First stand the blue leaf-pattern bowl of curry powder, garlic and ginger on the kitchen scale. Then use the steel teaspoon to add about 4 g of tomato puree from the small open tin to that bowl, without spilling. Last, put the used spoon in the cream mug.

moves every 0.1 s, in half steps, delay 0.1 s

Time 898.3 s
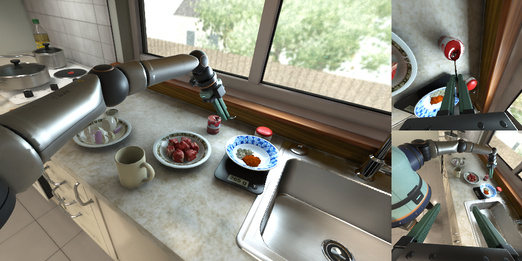C534 R545525246459566563576486564080e564536158 L538591408551586508556460572006e458542352

L502510496514504521500
L503510494514506525500
L503508494515506527500
L504500496517506527500
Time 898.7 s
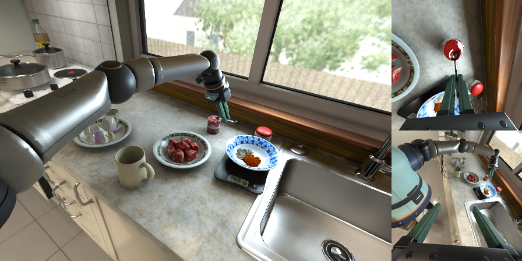C534 R545525246459566563576486564080e564536158 L539593407537592514566463566006e462539351

L502490498516504525500
L500476498516502523500
L500466498514502521500
L498466500509502515500
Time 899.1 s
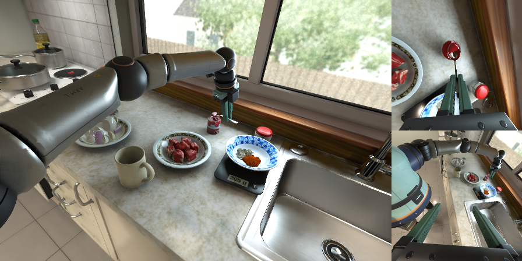C534 R545525246459566563576486564080e564536158 L539590406521594525573468560006e469536348

L498474500507502509500
L500486500
L500496500502500502500
hold
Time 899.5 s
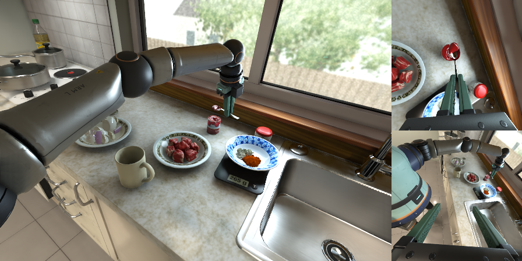C534 R545525246459566563576486564080e564536158 L539585406516594529576470557006e473533346

hold
hold
hold
hold
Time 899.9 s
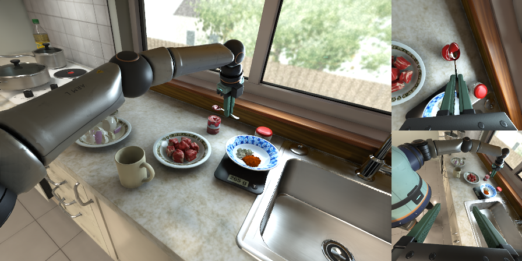C534 R545525246459566563576486564080e564536158 L539585406515594529576470557006e473533346

hold
L503500486500504498500
L505498469500510496500
L509492449501516492500e448484519
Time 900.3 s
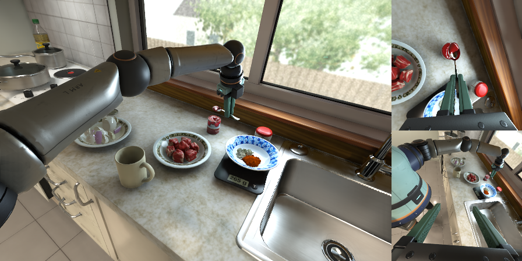C534 R545525246459566563576486564080e564536158 L539586404517594529577469556006e471533347

L514490432501520490500
L514492416500524484500
L518492410500524478500
L518494414497520472500
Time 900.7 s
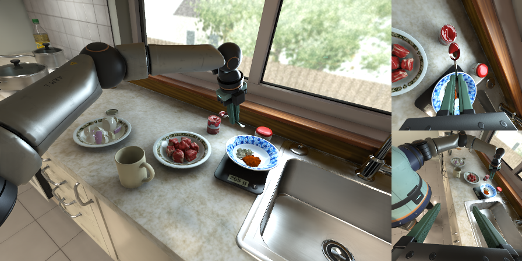C534 R545525246459566563576486564080e564536158 L542584388531592526581461543006e458531351

L517494422497516466500
L514496432494510462500
L514496436492506459500e432520502
L513496445490504457500
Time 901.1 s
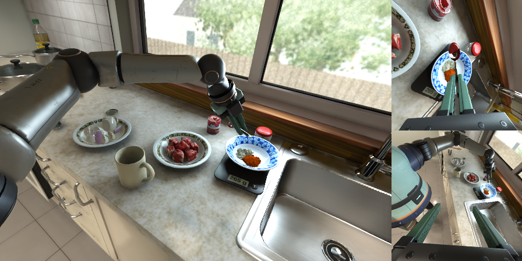C534 R545525246459566563576486564080e564536158 L545582372556581520572441537006e443535353

L511496451490502457500
L510496457490498457500
L508496461488496459500
L505496469484494459500
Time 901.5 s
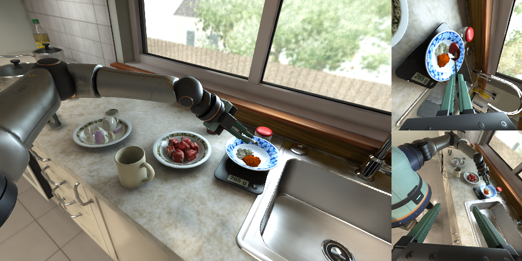C534 R545525246459566563576486564080e564536158 L547581361579560515549424543006e430540353

L504496476482490461500
L502498482481486464500
L501498488477484468500
L500498498475482470500
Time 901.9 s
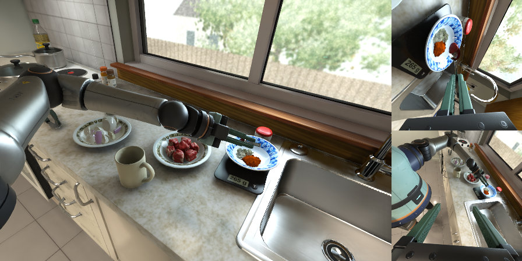C534 R545525246459566563576486564080e564536158 L548580356591539515524421557006e423544352

L498498504473480472500
L497500506471480475500
L497498508471480475500
L497498508476482478500
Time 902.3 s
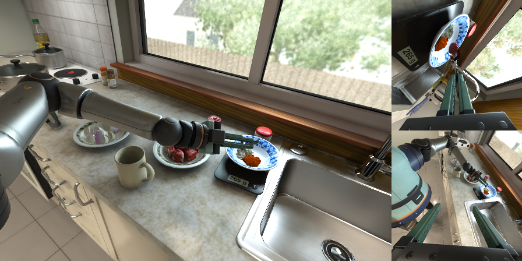C534 R545525246459566563576486564080e564536158 L547580357594525522501432574006e422548351

L499498506480484482500
L498498504485488487500
L498500502489494491500
hold
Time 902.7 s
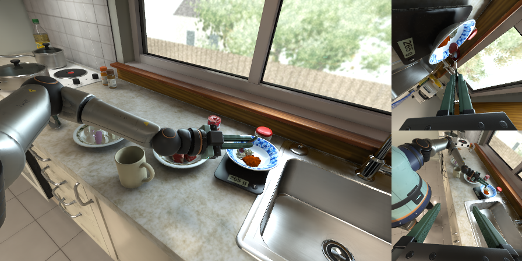C534 R545525246459566563576486564080e564536158 L546580358594518529486444581006e423549351

L500500500500498498500
L500500500
hold
hold
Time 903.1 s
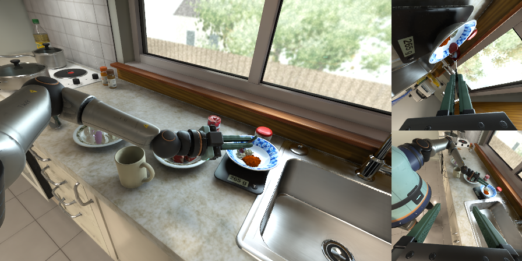C534 R545525246459566563576486564080e564536158 L546580358594517530484445582006e423550351

hold
hold
hold
hold
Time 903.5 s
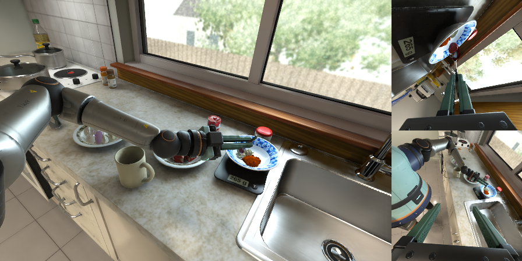C534 R545525246459566563576486564080e564536158 L546580358594517530484445582006e423550351

hold
L498502498500496498500
L494502497499490494500
L489504493499484490500
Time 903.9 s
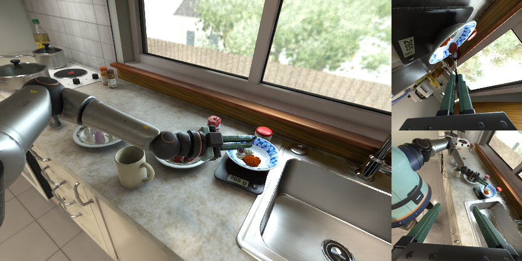C534 R545525246459566563576486564080e564536158 L546581358593516532481445582006e423550351

L487506491501478486500
L487506489500476484500
L485506491500478484500
L487504493501484490500
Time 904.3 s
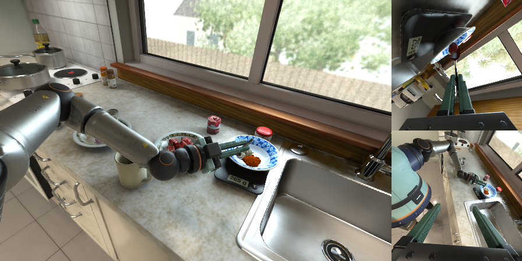C534 R545525246459566563576486564080e564536158 L543582356588506547463448577006e427553352

L489506495499492494500
L492506497500496496500
L492508497
L500508496
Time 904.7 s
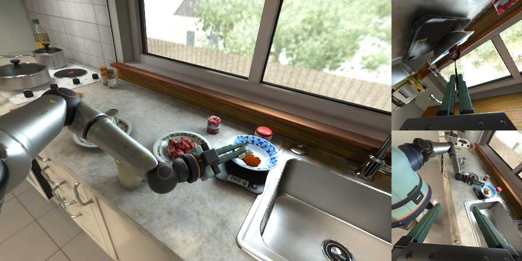C534 R545525246459566563576486564080e564536158 L541583356585502552456450575006e429556352

L508510499
L512510499
L510508499
L510506499
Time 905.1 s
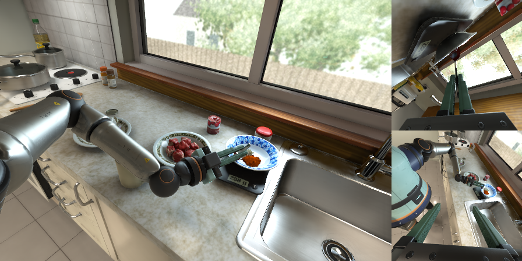C534 R545525246459566563576486564080e564536158 L542585355585502552456450575006e431557352

L512506499
L512506499
L512504497
L512500497
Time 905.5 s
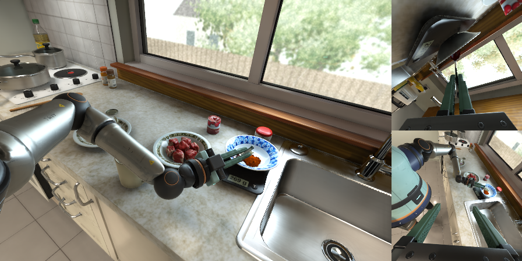C534 R545525246459566563576486564080e564536158 L545586355585503552456450575006e433559352

L512494499
L510486501500502502500
L508480503500504504500
L506482503503510508500
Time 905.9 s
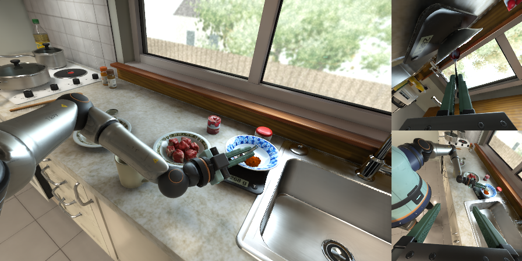C534 R545525246459566563576486564080e564536158 L547585355586503551457449575006e435559352

L506486503505516512500
L507490505508522517500
L509494507510528523500
L509496507511532527500
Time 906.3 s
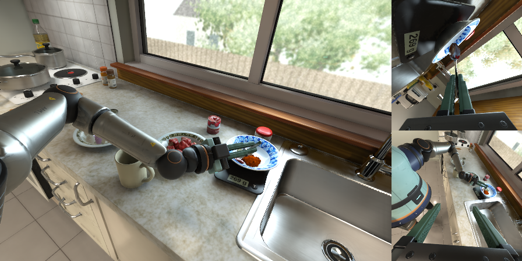C534 R545525246459566563576486564080e564536158 L549582356591511539474442577006e430555352

L507498505509532527500
L504498504508528523500
L504498502508524517500
L502498502505518514500
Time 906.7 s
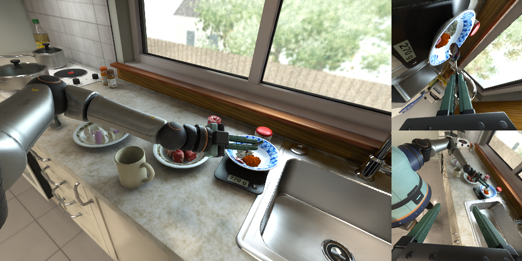C534 R545525246459566563576486564080e564536158 L550581356595525520502435576006e425549352

L502498502503510510500
L500500500502504504500
hold
hold
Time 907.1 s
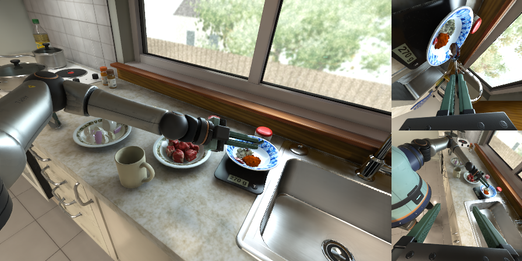C534 R545525246459566563576486564080e564536158 L550581357595529514510433574006e424547352

hold
hold
L500498500
L492488499496502502500
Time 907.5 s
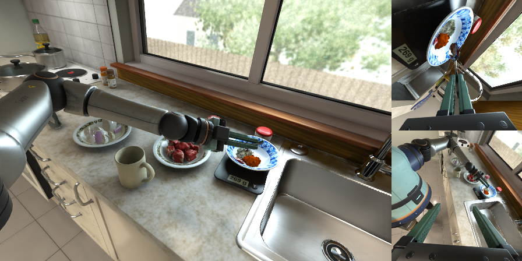C534 R545525246459566563576486564080e564536158 L550581357595529514510433574006e424547352

L482476500494502503500
L470464499494502503500
L464458497492502505500
L457458496488502505500
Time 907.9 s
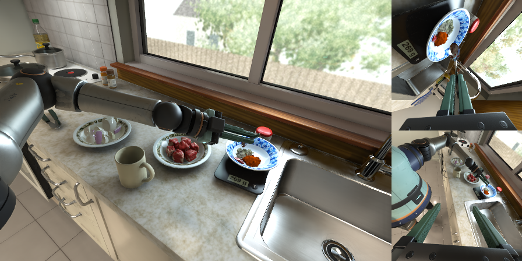C534 R545525246459566563576486564080e564536158 L545574357594531511512436576006e420545351

L447464493487504507500
L441468492485506507500
L433470490483506508500e443518467
L411476488479506510500e434532458
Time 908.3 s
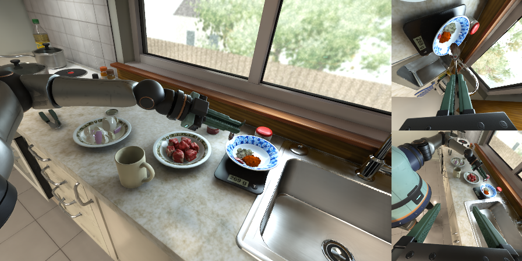C534 R545525246459566563576486564080e564536158 L534566356593537506517445582006e409546346

L390478488473508511500
L380484485469510511500
L380488485471510513500
L382490487471510513500
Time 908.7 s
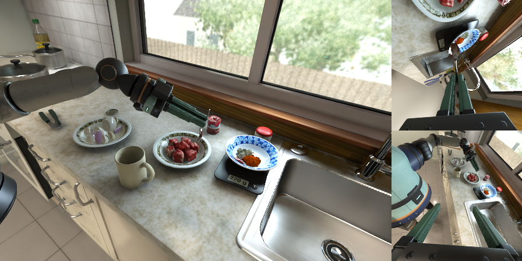C534 R545525246459566563576486564080e564536158 L510562353589544493525463590006e394553335

L388492488473508513500e463530453
L403496491477506510500
L419498494479506510500
L429502495483506510500e488512479
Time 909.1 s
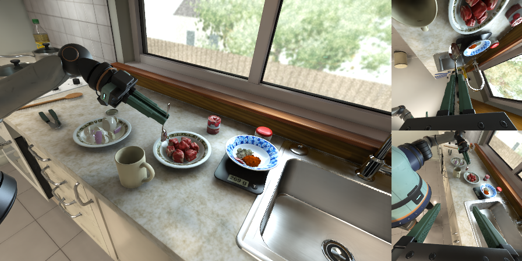C534 R545525246459566563576486564080e564536158 L488560351585548480532482593006e385560325

L433508496485504507500e490516479
L435516496485504507500e488514477
L441520493485504507500
L455518496489502507500
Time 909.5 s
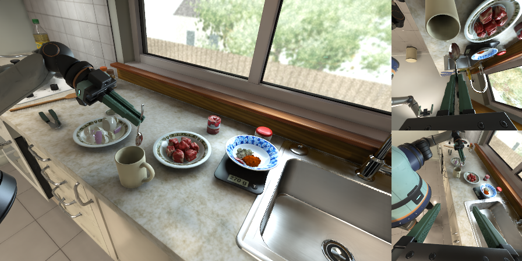C534 R545525246459566563576486564080e564536158 L473563350582550471536494593006e382563320

L470514497492502505500
hold
L496504500
hold
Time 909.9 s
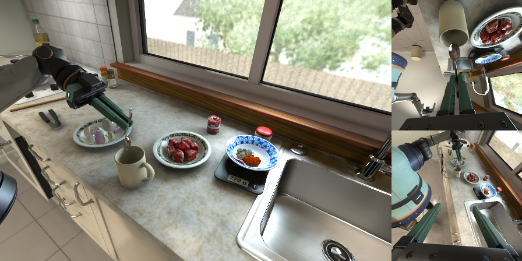C534 R545525246459566563576486564080e564536158 L468565349580551468537500593006e381563317

L500500500
hold
hold
hold
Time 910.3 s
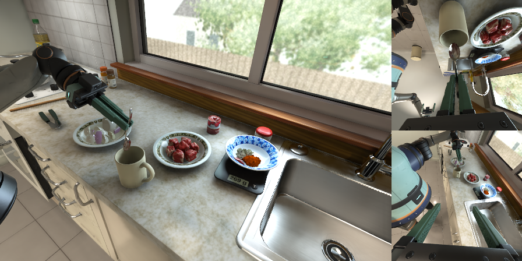C534 R545525246459566563576486564080e564536158 L468565349580551468538500593006e381563317

hold
hold
hold
hold
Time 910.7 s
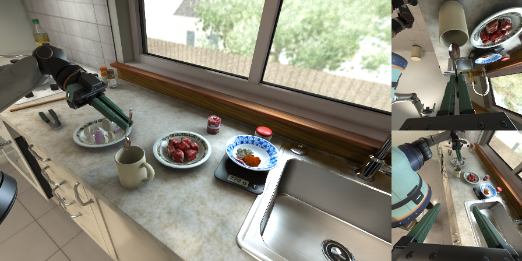C534 R545525246459566563576486564080e564536158 L468565349580551468538500593006e381563317

hold
hold
hold
hold
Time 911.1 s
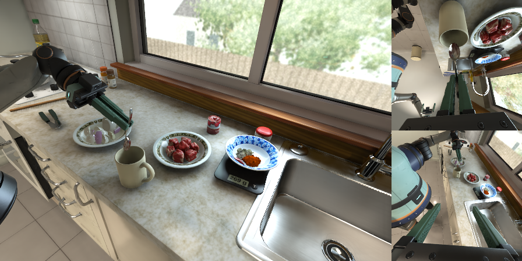C534 R545525246459566563576486564080e564536158 L468565349580551468538500593006e381563317

hold
hold
hold
hold
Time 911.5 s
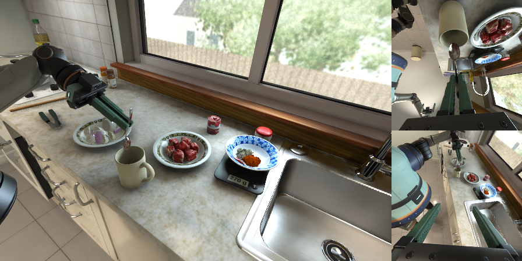C534 R545525246459566563576486564080e564536158 L468565349580551468538500593006e381563317

hold
hold
hold
hold
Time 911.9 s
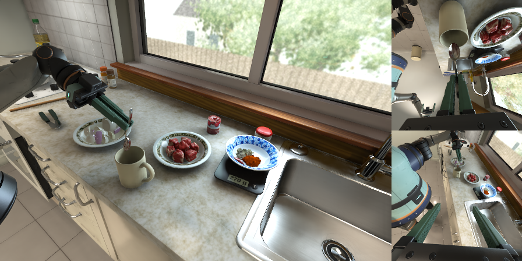C534 R545525246459566563576486564080e564536158 L468565349580551468538500593006e381563317

hold
hold
hold
hold
